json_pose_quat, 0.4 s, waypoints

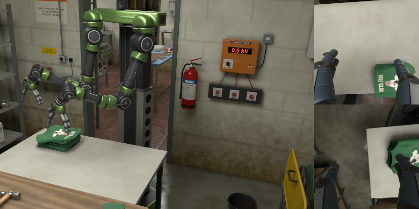R 423 -501 1051, -1 0 -100, -35 94 0, 126, tips 0 -75 145, 12 74 147, -12 74 147. L 557 -3 1043, 14 5 -99, 20 -98 -2, 126, tips 0 75 145, 12 -74 147, -12 -74 146. Base. Camera 1484 1390 1768, -76 -56 -33, -61 79 4
{"right": {"position": [0.423, -0.501, 1.051], "rotation": [0.004, 0.178, -0.984, 0.001], "gripper": 0.126, "thumb": [0.000, -0.075, 0.145], "index": [0.012, 0.074, 0.147], "middle": [-0.012, 0.074, 0.147]}, "left": {"position": [0.557, -0.003, 1.043], "rotation": [0.018, -0.992, -0.100, -0.073], "gripper": 0.126, "thumb": [0.000, 0.075, 0.145], "index": [0.012, -0.074, 0.147], "middle": [-0.012, -0.074, 0.146]}, "base": [0.000, 0.000, 0.000]}

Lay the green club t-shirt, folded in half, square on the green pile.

{"done": true}
